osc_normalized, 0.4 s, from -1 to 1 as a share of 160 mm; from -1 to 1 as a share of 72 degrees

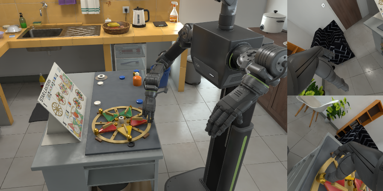R 347 -103 70, 10 -4 -99, 43 90 0, 44, tips 11 3 104, 20 59 105, 5 60 105, -8 34 55, -18 33 50. L 357 431 426, 0 0 -100, -100 0 0, 81, tips 13 10 103, 18 -89 104, 3 -90 105, -11 -90 102, -24 -88 86. Base. Camera 740 826 830, -31 -80 -52, -93 36 0

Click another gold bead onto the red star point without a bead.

[0.003, -0.003, 0.001, -0.001, 0.000, 0.005, 0.28, 0.026, 0.102, 0.008, 0.000, 0.000, 0.000, 0.000, 0.000, 0.000, 0.000, 0.000, 0.000, 0.000, 0.000, 0.000, 0.002, -0.001, 0.000, 0.000, 0.000, 0.000, -1.00, 0.000, 0.000, 0.000, 0.000, 0.000, 0.000, 0.000, 0.000, 0.000, 0.000, 0.000, 0.000, 0.000, 0.000, 0.000, 0.000, 0.000, 0.000]
